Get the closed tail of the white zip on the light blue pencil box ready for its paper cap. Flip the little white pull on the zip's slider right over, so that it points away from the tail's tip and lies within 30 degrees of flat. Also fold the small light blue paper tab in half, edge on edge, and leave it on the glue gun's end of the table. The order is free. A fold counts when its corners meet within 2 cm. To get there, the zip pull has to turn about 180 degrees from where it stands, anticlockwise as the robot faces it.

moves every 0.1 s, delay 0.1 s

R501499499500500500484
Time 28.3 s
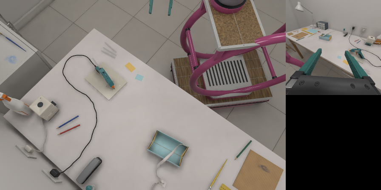C570 R518717431487536408401504516080e544598486

R500503496501500500500
R498509492503501499500
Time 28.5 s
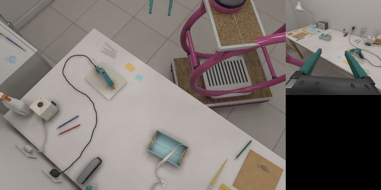C570 R518717431486536408401504516080e544598486

R494519484506502499500
R490530477510504498500
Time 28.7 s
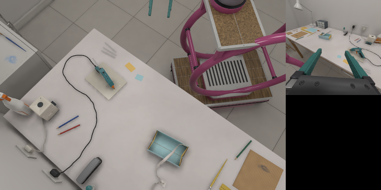C570 R517720429486539409402505517067e543599485

R488537472512505498500
R488539470513505498500
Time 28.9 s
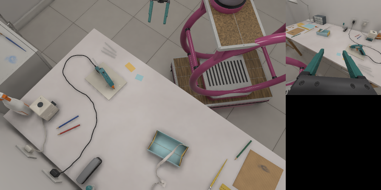C570 R515727423484546412402505520064e539601480

R487540469513505497500
R487540469513505497500
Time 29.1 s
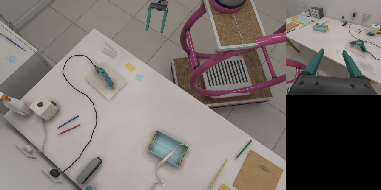C570 R512736417482554418403505524064e534604472

R487540470513505498500
R487540470514505498500
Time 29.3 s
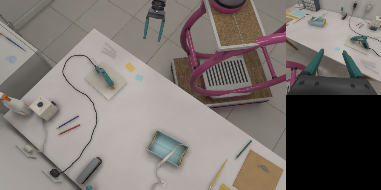C570 R509745410481562424404505528064e530608463

R487540470514505497500
R486540469513505497500
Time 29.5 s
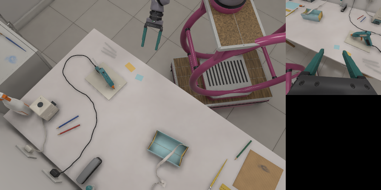C570 R506754404480569431405504531064e527612452

R486539470513505498500
R488537471512505498500
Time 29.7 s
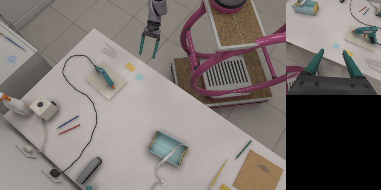C570 R502763397479576438406503535064e526617441

R491530477510504499500
R493521485507503499500
